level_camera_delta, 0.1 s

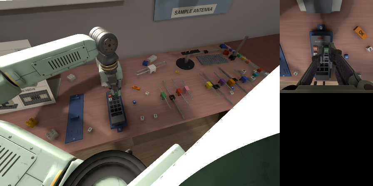R -115 432 362, 0 100 -1, 96 0 27, 13. Base. Camera 495, 0 78 63, 100 0 0

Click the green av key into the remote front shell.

R500505500500500500494 B500500500
